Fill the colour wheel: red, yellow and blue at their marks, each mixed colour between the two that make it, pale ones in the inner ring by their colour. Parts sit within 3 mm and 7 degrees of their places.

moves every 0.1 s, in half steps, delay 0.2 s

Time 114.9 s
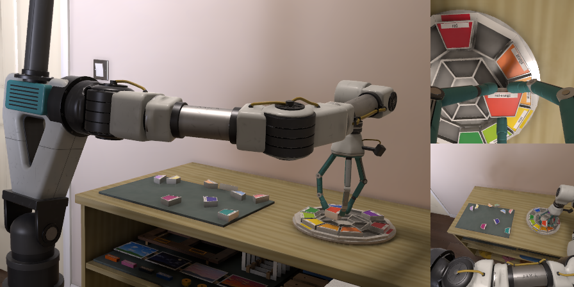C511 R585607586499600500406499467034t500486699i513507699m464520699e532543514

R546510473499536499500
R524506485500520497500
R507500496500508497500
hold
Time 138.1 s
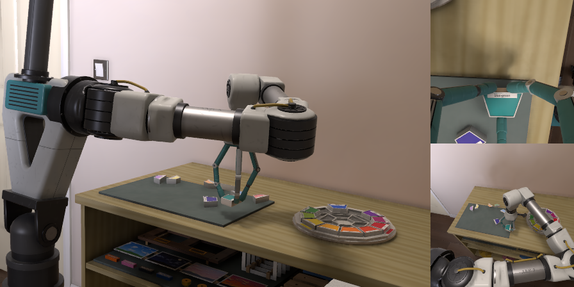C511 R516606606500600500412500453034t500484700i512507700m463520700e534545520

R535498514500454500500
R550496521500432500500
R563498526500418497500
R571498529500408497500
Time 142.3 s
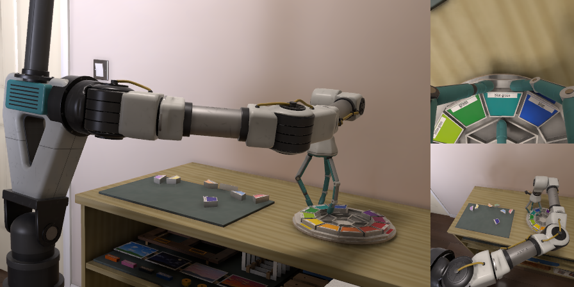C511 R576616629500600500600500494049t500479699i518510699m456525700e537547548

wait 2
R497488500
R494480500
R490468501500498500500
R479460501500492500500
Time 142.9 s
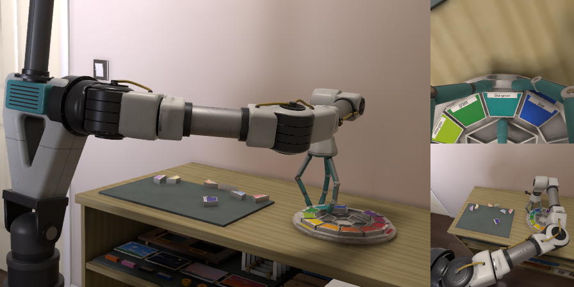C511 R576615629500600500600500494048t500478699i519511700m459524699e538547548

R453456503500482500500e500482489
R422456505500470500500
R388466507500456500500
R364478511500446500500
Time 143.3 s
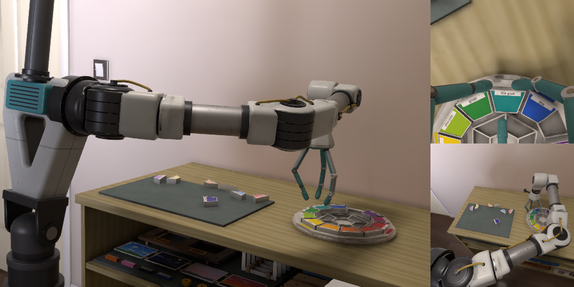C511 R572610629501600500600499500048t500478699i519511700m459524699e538545547

R348490512499440501500
R343496512499438501500
R341496513500436503500
R341496513500436503500
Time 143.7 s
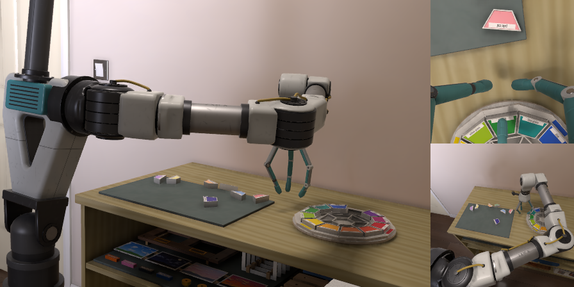C511 R550606631501600500595499530048t500478699i519511700m459524699e538544544

R341498513500436503500
R343502512499436501500e501502533
R344508511499438501500
R350512511499440501500
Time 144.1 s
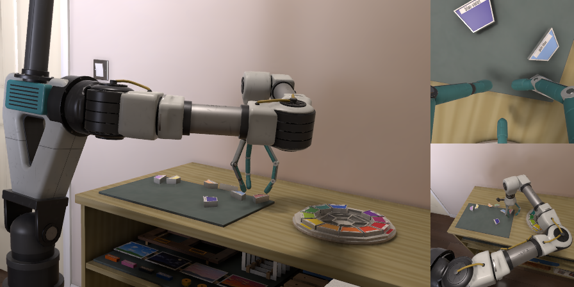C511 R524606634501600500578499563048t500478699i519511700m459524699e538545546

R371516510499450501500
R399520508499460501500
R435518504501474501500
R465514501501486501500
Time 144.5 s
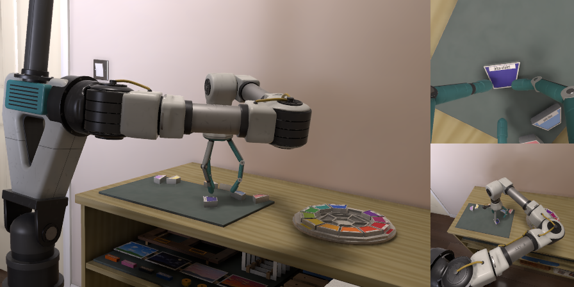C511 R501609635501600500554500584048t500478699i519511700m459524699e537546555

R483508500
hold
R497500500
hold
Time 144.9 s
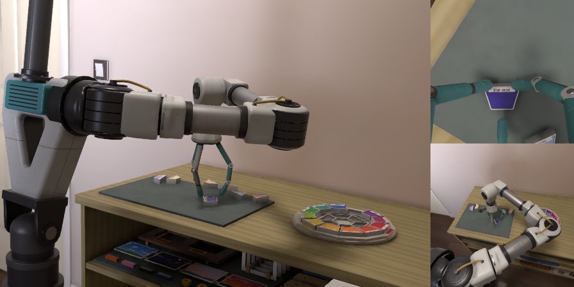C511 R495611636500600500546500589048t500478699i519511700m459524699e537548558

hold
hold
R497508500
R499518499500498500500
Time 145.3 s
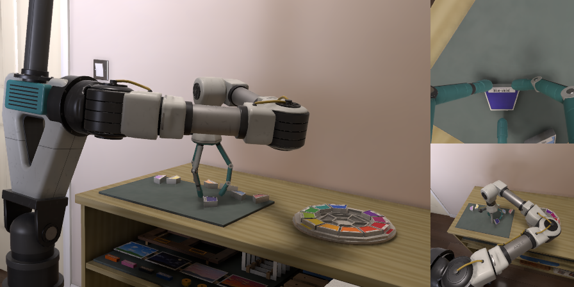C511 R495611636500600500546500589048t500478699i519511700m459524699e537548558

R497526497
R499524499
R497516500
hold
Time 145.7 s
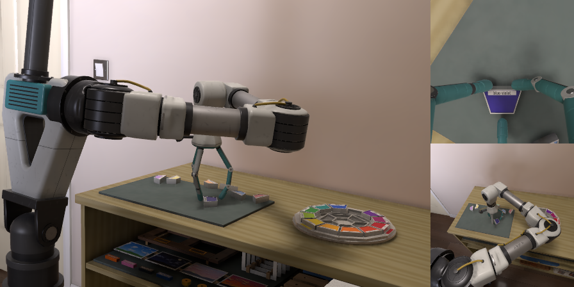C511 R495615636500600500545500589048t500478699i519511700m459524699e537549558

hold
hold
Rt500505501i494497500m506496500
hold
Rt500505500
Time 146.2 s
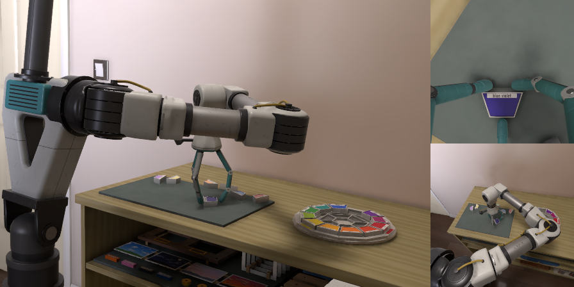C511 R495616636500600500545500589048t500478699i519511700m459524699e537550558

Rt500503500
Rm504498500
Rt500504500i497500499m506497500
Rt500504499m507497500
